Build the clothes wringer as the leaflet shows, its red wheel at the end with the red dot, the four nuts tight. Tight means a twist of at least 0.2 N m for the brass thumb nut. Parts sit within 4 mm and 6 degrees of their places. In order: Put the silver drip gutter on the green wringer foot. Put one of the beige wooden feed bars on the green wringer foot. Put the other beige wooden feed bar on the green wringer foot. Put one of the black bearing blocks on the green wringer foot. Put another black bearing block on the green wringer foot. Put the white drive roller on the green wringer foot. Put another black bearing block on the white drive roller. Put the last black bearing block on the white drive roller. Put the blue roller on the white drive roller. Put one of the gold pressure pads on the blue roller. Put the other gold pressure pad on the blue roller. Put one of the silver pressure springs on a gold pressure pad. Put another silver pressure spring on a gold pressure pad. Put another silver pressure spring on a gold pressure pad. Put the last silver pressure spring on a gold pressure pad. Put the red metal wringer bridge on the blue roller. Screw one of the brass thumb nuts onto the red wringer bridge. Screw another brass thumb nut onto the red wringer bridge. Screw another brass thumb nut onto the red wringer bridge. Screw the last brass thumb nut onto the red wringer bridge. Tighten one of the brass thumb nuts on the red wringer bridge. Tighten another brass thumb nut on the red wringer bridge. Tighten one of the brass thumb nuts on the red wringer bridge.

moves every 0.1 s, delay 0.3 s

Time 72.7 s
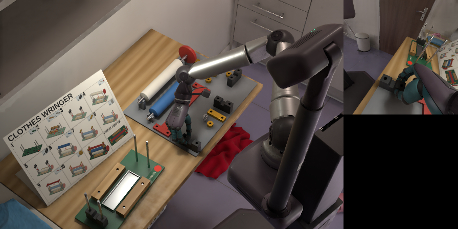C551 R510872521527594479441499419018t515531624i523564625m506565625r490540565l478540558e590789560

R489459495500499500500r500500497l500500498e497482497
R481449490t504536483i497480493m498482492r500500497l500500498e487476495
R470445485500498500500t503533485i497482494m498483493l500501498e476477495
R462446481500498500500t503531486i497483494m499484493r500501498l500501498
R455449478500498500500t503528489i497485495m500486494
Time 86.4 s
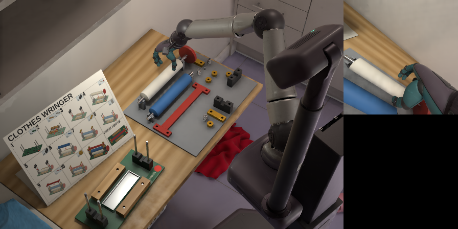C551 R491855599512599492420514558055t515512624i524582625m506582625r490540566l479539560e574756547

R500508499
R500518499e498512507
R500526499
R501530499
R501527499
R501523499
R501515500
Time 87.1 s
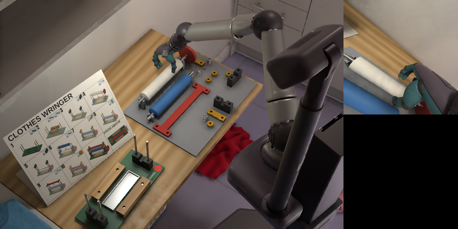C551 R491859599512599492420514558055t515512624i524582625m506582625r490540566l479539560e573759548

hold
hold
hold
R500499499
hold
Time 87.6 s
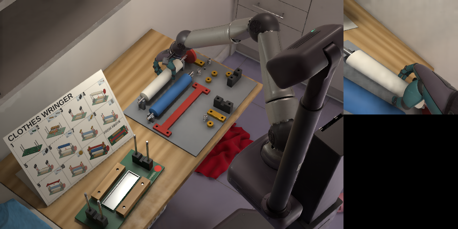C551 R491868599512599492420514558055t515512624i524582625m506582625r490540566l479539560e571763550

Rt500513500i500488500m500488500
R501499499
Rt500508500i500492500m500492500
Rt501510498i499498499m500499498r500500499l500500499
Rt503527493i498490497m499491496r500500497l501500497
Rt505541485i498482495m499483493
R500492500i498481495m499482493r500500497l501501497
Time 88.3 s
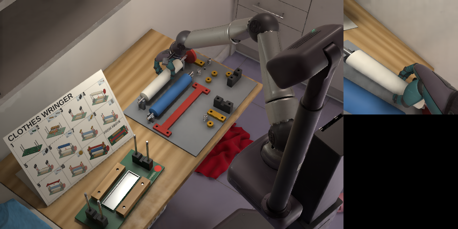C551 R491868599511599492420514558041t514518625i524574626m507574626r490540566l479539560e571763550

R500479499t505542484i498477494m499479493r500500497l501500497
R498463494r500500497l500500498
R495448484r500500497l500500498
R491443469r500500497l500500498
R488445456
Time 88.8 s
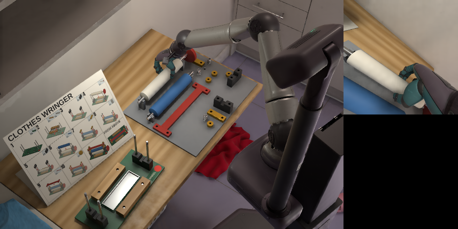C551 R491866599512599491420515558038t515521624i523574625m506574625r490540562l479539555e571762550

R485452447500499500500t504542483m500479492r500501498l500501498
R484459440e495463467
R484464437
R483467435500499500500r499501499l500501499
R483468435
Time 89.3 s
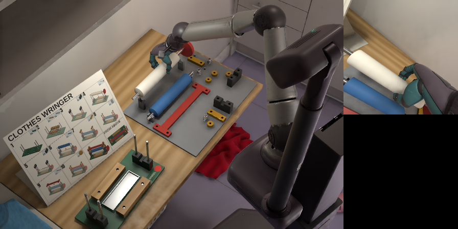C551 R487846585511599492420514558038t515521624i524574625m506574625r491541558l479540552e572747539

R482468435
R483468435499499500500t505541484i498478494r500501499l500501500
R483468435
R483468435
R483468435500499500500t505540485i497479495m499480493r500501499
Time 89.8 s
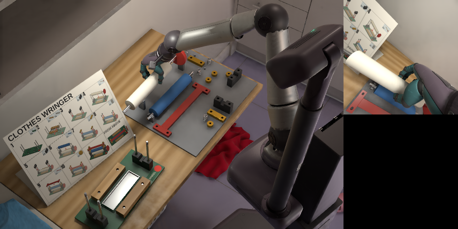C551 R479833559511599492419514557038t514521624i524574625m507574625r490542557l478541551e569733524

R483469435
R483469435500498500500e498488472
R483469435t505538486i498480494m499481493e498491475
R483468435t505537486
R483468435500499500500t504537487
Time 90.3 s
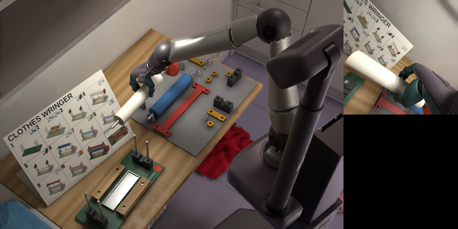C551 R473823535511599492418514556038t514521624i524574626m507574625r490543556l478542551e567725509

R483468434
R483473434500499500500t504538485
R483481433
R484498435
R485517439500499500500t505540485i498479494m499480493
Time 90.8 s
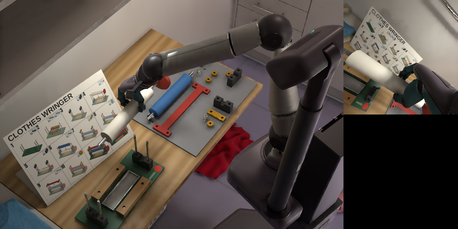C551 R465811509512599492418514555038t514520624i524573625m507574625r490543556l478542551e566721498

R487537450
R490552461e460516500
R494562473499499501500
R497567481
R499568488t505538485
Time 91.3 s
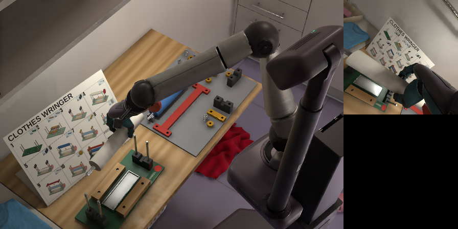C551 R458815482512599493417514554038t514521624i524574625m506574625r490543556l478542551e556723493

R501566493
R502560497e464523496
R502552499e468522496
R502542500e474519497
R502531499
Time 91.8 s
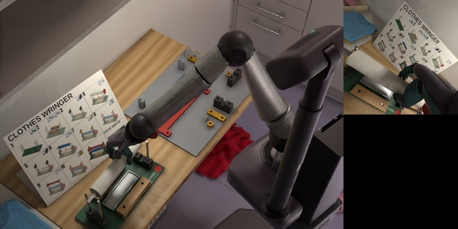C551 R456842476512599492416514553038t515521624i524574625m506574625r490543556l478542551e540730493

R502520500
R501511500
hold
R501501500
hold
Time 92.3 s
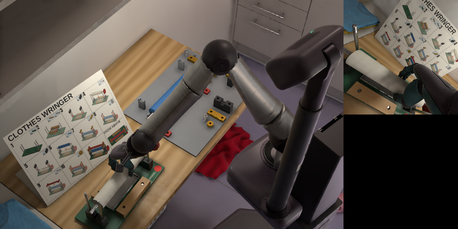C551 R456858476512599492416514553038t515521624i524574625m506574625r490543556l478542551e531737492

hold
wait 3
R502496500
R502496501
hold
hold
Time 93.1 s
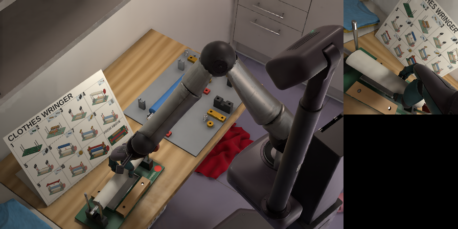C551 R456859476511599492416514553038t515521624i524574625m506574625r490543556l478542551e529738491

hold
R502505499
R503514499
R503522499
R502524499
R502522500
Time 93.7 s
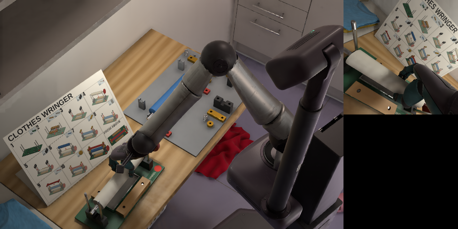C551 R456859476511599492416514553038t515521624i524574625m506574625r490543556l478542551e529738491

R501518500
R502511501
R502504500500501500500
hold
hold
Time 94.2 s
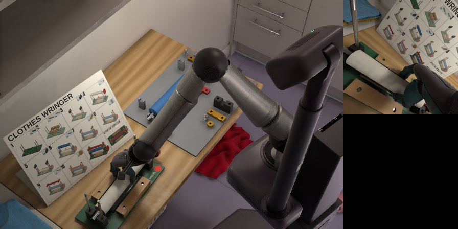C551 R456869476512599492416514553038t515521624i524574625m506574625r490543556l478542551e524743489

hold
R501497500
hold
hold
hold
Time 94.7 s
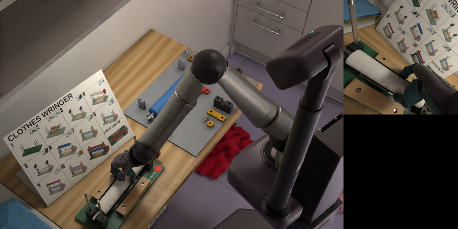C551 R456870476512599492417514554038t515521624i524574625m506574625r490543556l478542551e523744489

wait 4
R502499500t503528492i498485497m499486496
Rt501509498i499496499m500496499
Rt500499500i500501500m500501500
Rt500497500i500503500m500503500
Rt500494500i500505500m500505500r500500501
Rt500493500i500507500m500506500r500499502l500500503
Rt500496500i500503500m500503500r500498506l501498505
Rt500499500i500499500m500499500r500499504l501497506
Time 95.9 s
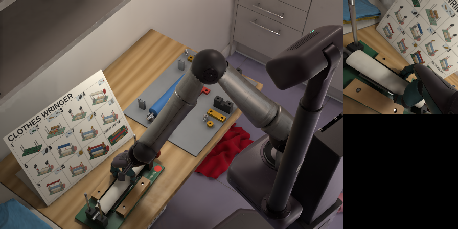C551 R456870476512599492417514554043t515518624i524576626m506576626r490543556l478542551e523744489

R501497500t500501500r500497504
R501486500t500502500r500498503l500500502
R501472500r500499503l500500502
R503454501r500500502
R505440503500500501500
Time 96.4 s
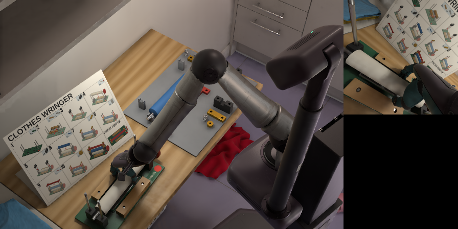C551 R456870476512599492417514554051t515513624i524579626m506579626r490541561l479539557e523744489

R508432507499500502500r500501501
R512429511498500502500r500501501e551467512
R518431519498501502500r500501501e556468512
R524436527498501502500r500500501
R533447536498501503500
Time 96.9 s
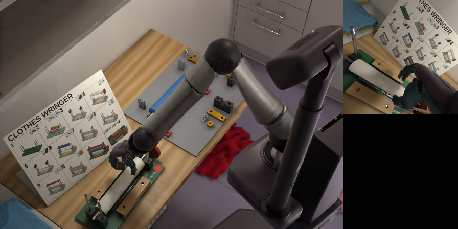C551 R457852477510599492417513554049t515514624i524579626m506579626r490539565l478539559e534734491

R539460544498501503500
R545477551498501503500
R547492555497501503500
R549503556497501503500
R549510557497502504500
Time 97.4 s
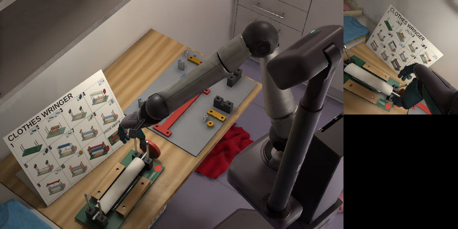C551 R467828488506599489417511555049t515515624i524579626m506579626r490540566l478539559e559722494

R549514556498502504500
R549515557498502504500e530501518
R550516557498501504500e533505529
R550516557498501504500e539510537
R550515557498502504500
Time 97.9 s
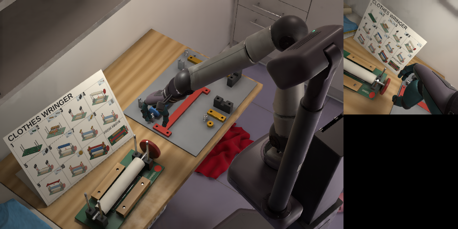C551 R485829510502599485417510556049t515515624i524579626m506579626r490540566l478539559e575718493

R550515557498502504500
R549515557498502504500
R549515557498502504500
R549516556498501504500
R549516556498501504500
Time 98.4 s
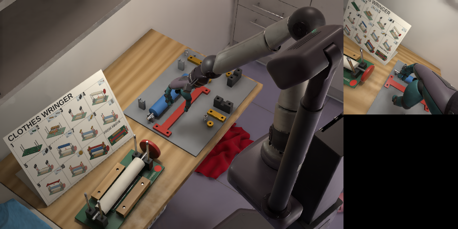C551 R504836533496598482418507557049t515515624i524579626m506579626r490540566l478539559e591722507

R550516556497501504500
R549516556498502504500
R549516556498502504500e561555519
R549516555498502503500e555556514
R549516555498501503500e549557511
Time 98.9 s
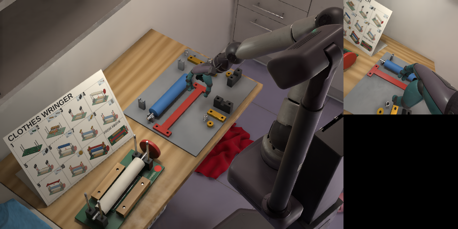C551 R524842556490597479419505558049t515515624i524579626m506579626r490540566l478539559e616737524

R548516555498501503500
R548516555498501503500
R548516555498501503500
R546516553499501503500
R543517550499501503500
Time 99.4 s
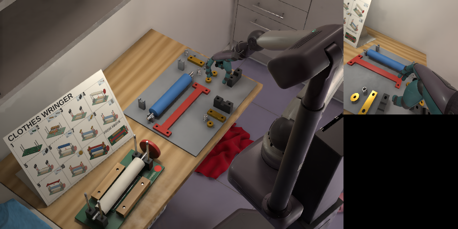C551 R543848578485596476420503560049t515515624i524579626m506579626r490540566l478539559e638759530

R537518542499501503500e509539508
R530519534499501502500e505536509
R521519524
R513517515
R506513507500501500500
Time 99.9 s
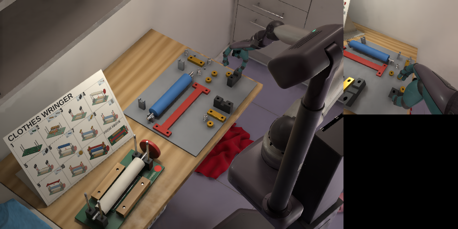C551 R561855600480594474421500561049t515515624i524579626m506579626r490540566l478539559e646778533

R503508502
hold
hold
hold
hold
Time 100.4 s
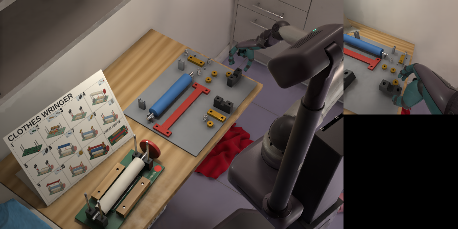C551 R566862606479594473421500561049t515515624i524579626m506579626r490540566l478539559e646786535

hold
hold
R498499498
R498499497
hold
R499499498
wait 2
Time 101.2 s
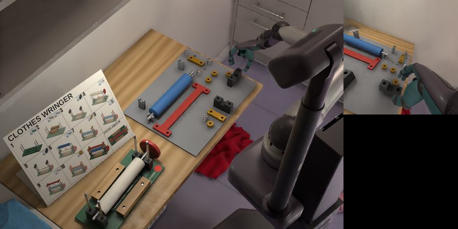C551 R566862606479594473421500562049t515515624i524579626m506579626r490540566l478539559e646786535

Rt500505501i500495500m500494500
hold
Rt500505500i500495500m500494500
Rt500502500i500498500m500499500
Rt501511498i499494499m500494498r500500499
Rt500503500i500497500m500498500r499500500
Rt501511498i499494499m500494499r500500499l501500499
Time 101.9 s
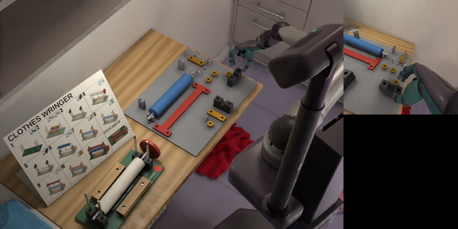C551 R566862606479594473421500562038t515520625i524574626m506572626r490540566l478539559e646786535

Rt500497500i500501500m500502500r500500501l500500501
R500503499m500502500l500500501
R499509499
R499515498
R499519498
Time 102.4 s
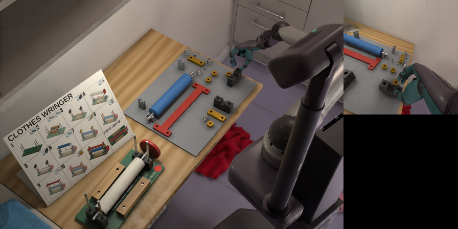C551 R566862606479594473421500562027t515527624i523569625m506569625r490540566l479539559e646786535

R500519498
R500517499
R500513499
hold
hold
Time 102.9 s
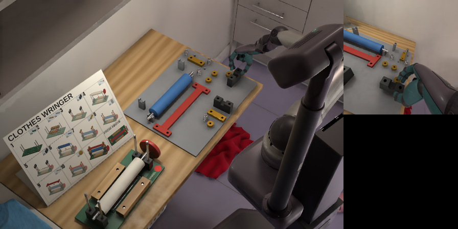C551 R566869606479594473421500562033t515523624i523571625m506571625r490540566l478539560e646789536

hold
hold
Rt500505500i500495500m500496500
Rt500509500i500490500
Rt500504500i500496500m500496500
Rt500503500i500496500m500496500
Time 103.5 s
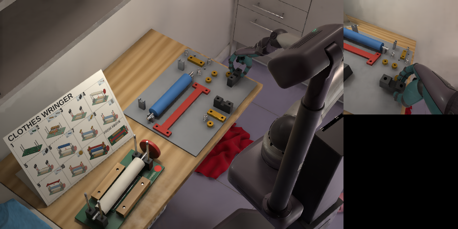C551 R566872606479594473421500562032t515523624i523571625m506571625r490540566l478539560e646791537

Rt500498500i500501500m500496500
Rm500496500
Rt501515496i499493498m499495498r500500498l501500499
Rt503532488i498485495m499489494r500500497l501500497
R500497498500499500500t505541480i497480492m499483491r500500497
